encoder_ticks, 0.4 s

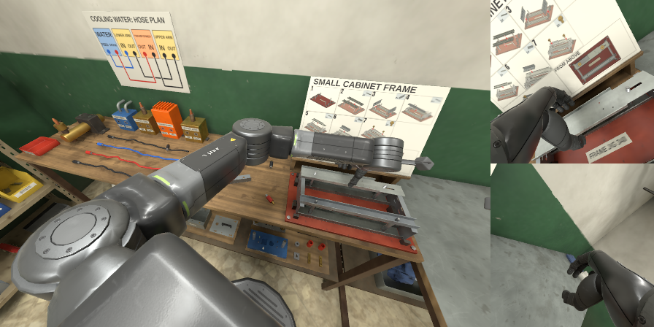R joints 80 69 -80 122 18 -92 78, 502 -411 237, 34 -42 -84, 75 -42 51, 33, tips 15 23 124, 24 70 125, 7 71 125, -10 40 66, -22 39 60. L joints 82 2 -86 72 42 -86 90, 580 -50 125, 5 -4 -100, -95 -32 -3, 64, tips 15 -7 125, 21 -86 126, 4 -86 126, -12 -87 122, -27 -89 109. Torso joints 336. Base. Head 34 46. Camera 67 43 578, 56 40 -72, 56 -83 -1
2958,2837,1137,3437,2254,1002,2936,33,15,23,124,24,70,125,7,71,125,-10,40,66,-22,39,60,2984,2076,1064,2865,2529,1069,3072,64,15,-7,125,21,-86,126,4,-86,126,-12,-87,122,-27,-89,109,336,0,0,2048,2439,2568

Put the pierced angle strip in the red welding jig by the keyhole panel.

2958,2837,1137,3436,2254,1003,2936,33,15,23,124,24,70,125,6,70,125,-10,41,65,-21,39,60,3023,2108,1085,3010,2566,963,3128,64,15,-8,125,21,-86,126,4,-86,126,-12,-87,122,-27,-89,109,336,0,0,2048,2439,2568
